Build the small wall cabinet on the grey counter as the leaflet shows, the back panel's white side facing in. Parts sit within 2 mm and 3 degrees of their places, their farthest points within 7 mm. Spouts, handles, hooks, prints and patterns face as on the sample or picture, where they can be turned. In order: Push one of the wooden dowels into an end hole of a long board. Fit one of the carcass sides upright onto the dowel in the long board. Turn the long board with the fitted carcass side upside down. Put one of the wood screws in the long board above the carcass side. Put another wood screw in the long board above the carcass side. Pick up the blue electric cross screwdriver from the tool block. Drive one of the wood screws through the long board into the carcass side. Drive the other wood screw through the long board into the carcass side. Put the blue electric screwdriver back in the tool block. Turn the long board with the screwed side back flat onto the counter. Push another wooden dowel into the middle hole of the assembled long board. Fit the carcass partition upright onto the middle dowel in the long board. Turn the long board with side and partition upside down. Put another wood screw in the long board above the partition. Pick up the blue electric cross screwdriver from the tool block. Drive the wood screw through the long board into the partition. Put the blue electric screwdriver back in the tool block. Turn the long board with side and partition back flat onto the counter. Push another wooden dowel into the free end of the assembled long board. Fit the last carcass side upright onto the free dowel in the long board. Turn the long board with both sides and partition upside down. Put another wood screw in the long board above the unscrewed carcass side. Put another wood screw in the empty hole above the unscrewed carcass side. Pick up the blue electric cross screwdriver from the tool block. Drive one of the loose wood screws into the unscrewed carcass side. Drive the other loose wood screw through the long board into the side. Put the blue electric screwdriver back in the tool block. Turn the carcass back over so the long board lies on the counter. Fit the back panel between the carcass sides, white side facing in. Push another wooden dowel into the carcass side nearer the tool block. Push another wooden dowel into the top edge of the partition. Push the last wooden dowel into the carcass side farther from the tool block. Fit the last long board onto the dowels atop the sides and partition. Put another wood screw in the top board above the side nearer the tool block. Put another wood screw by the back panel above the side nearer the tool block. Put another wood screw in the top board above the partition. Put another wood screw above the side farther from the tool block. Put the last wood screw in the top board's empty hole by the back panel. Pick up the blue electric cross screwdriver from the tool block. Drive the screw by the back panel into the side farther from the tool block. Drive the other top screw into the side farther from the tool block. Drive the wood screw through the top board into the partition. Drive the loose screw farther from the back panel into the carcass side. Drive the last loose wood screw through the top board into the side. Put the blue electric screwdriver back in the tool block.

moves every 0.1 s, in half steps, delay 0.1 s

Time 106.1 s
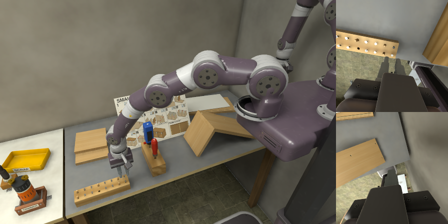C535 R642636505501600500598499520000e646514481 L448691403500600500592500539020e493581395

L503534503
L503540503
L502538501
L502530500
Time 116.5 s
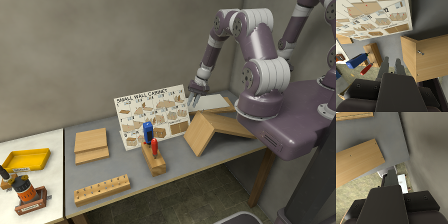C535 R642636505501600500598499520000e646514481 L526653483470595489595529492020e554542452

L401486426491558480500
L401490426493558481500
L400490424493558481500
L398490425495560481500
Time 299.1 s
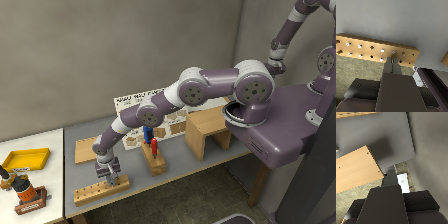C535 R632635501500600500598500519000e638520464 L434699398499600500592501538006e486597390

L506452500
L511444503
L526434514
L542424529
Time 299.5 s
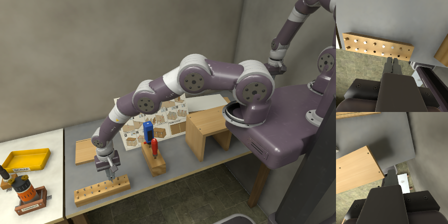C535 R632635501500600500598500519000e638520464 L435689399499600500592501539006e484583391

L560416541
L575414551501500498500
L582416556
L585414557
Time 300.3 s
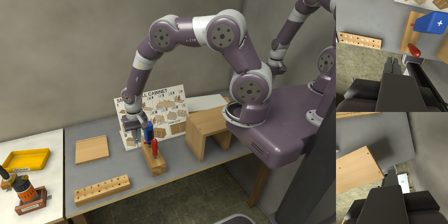C535 R632635501500600500598500519000e638520464 L466653420498600500592502539006e500539404

L595454567e564454533
L602472569
L603488573
L606496576
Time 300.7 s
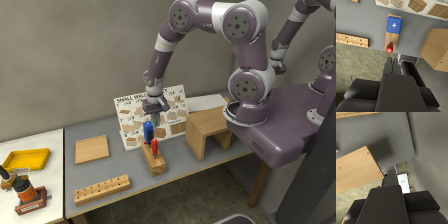C535 R632635501500600500598500519000e638520464 L487645434499600499592502539006e514528411

L608498576
L607500574
L608500576
L607500574
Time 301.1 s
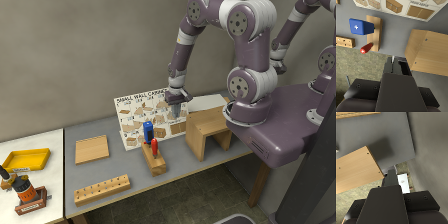C535 R632635501500600500598500519000e638520464 L510645451499600499592502539006e527526422

L607502574
L606506576
L606510578
L608512576
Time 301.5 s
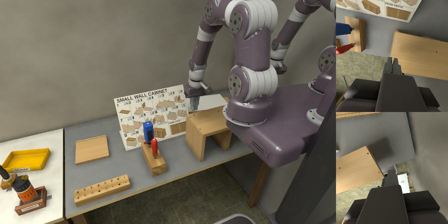C535 R632635501500600500598500519000e638520464 L533646467499600499592502539006e541528431

L608512576
L605514574
L595512567
L583510558
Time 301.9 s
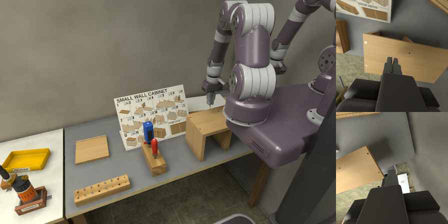C535 R632635501500600500598500519000e638520464 L556649482499600499592502539006e555534441

L560508543
L537504526
L517500512
L504500501502502500500
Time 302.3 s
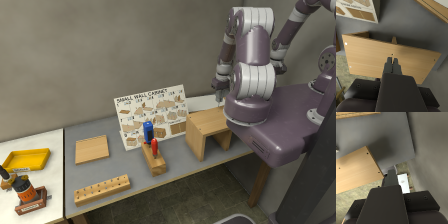C535 R633635501500600500598500519000e638520464 L567651491499600499592501539006e563540445

hold
hold
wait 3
L497498497
L495498497
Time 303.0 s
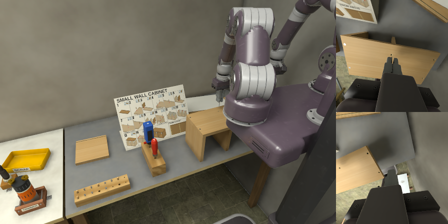C535 R632635501500600500598500519000e638520464 L568651491499600500593501538006e563540446

hold
hold
hold
L502510491
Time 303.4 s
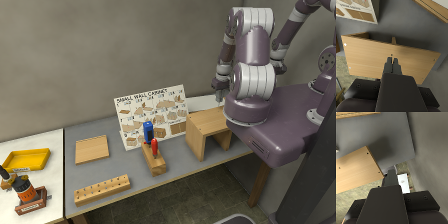C535 R632635501500600500598500519000e638520464 L567651491499600500593501538006e563540446

L505522486
L503526489
L500524494
L498516499
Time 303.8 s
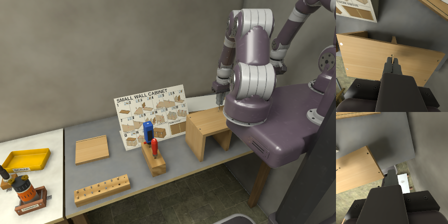C535 R632635501500600500598500519000e638520464 L568655489499600500593501538006e563542446

L496510501
L498508500
L498506499
L500508498
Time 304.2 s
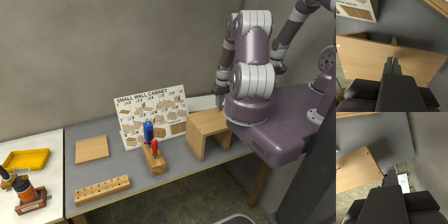C535 R632635501500600500598500519000e638520464 L567658490499600500593501538006e563545447

L499510496
L499512496
hold
hold
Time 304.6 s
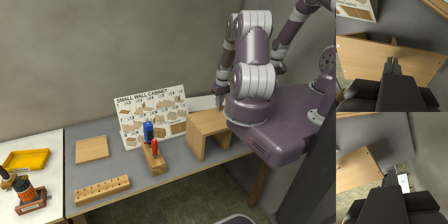C535 R632635501500600500598500519000e638520464 L568658490499600500593501538006e563545447

L499498496
L499484496
L499470496
L499466494
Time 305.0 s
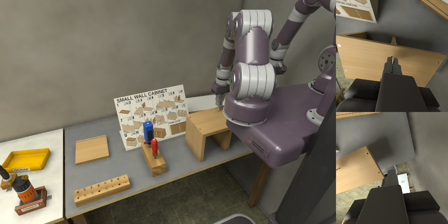C535 R632635501500600500598500519000e638520464 L567656490500600500593500538006e563544447

L499478496
hold
L500498498
hold
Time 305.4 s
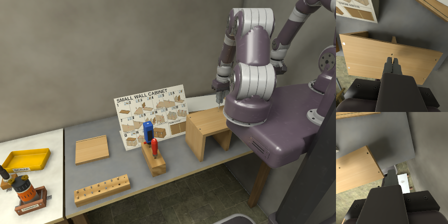C535 R632635501500600500598500519000e638520464 L567652489499600500593501538006e563541446

hold
hold
hold
hold
L501508496
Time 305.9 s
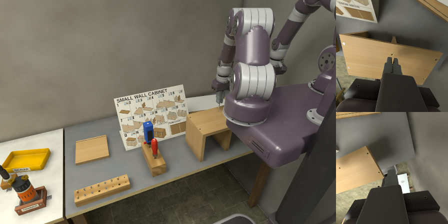C535 R632635501500600500598500519000e638520464 L567652489499600500593501538006e563540446

L503518495
L503520497
L500518498
L498512500
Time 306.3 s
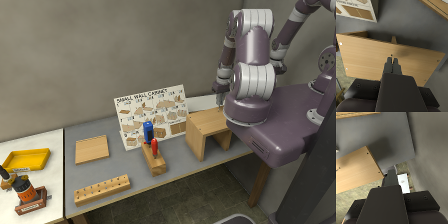C535 R632635501500600500598500519000e638520464 L568655489499600500593501538006e564543446

L498508500
L498506499
L498506499
L500506498
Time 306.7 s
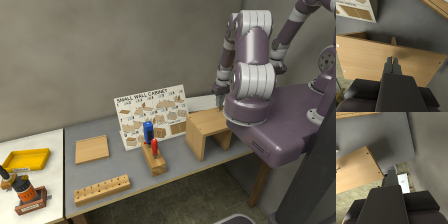C535 R632635501500600500598500519000e638520464 L568658490499600500593501538006e564545447

L499504496
L499502496
hold
hold
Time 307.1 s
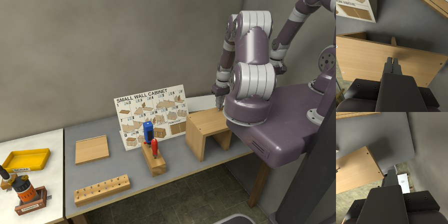C535 R632635501500600500598500519000e638520464 L568659490500600500593500538006e564546448

hold
L499504496
L499510496
L499512496
L498512499
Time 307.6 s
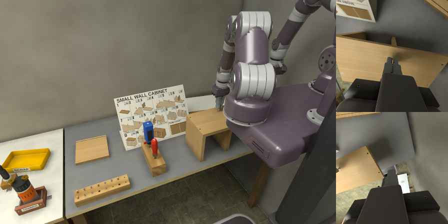C535 R632635501500600500598500519000e638520464 L568661490499600500593501538006e564547448

hold
hold
hold
L499500496500500500514
hold
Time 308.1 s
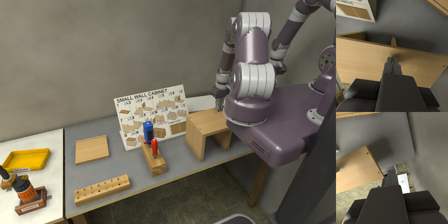C535 R632635501500600500598500519000e638520464 L568662490500600500593500538006e564548448

hold
hold
hold
hold
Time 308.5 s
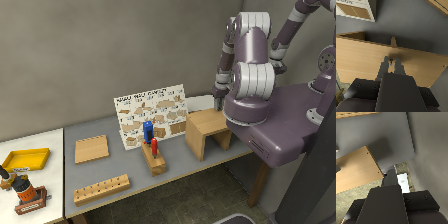C535 R632635501500600500598500519000e638520464 L568662490500600500593501538020e564549448

L497488497500500500540
L490476494500500500540
L474458488500500500537
L455446478
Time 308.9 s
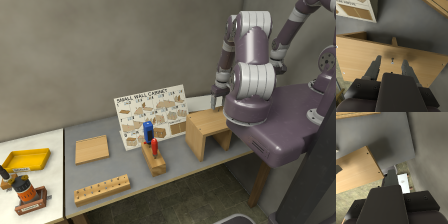C535 R632635501500600500598500519000e638520464 L566659489500600500593501538060e563546448

L432436468
L412430460
L398436456
L393444451
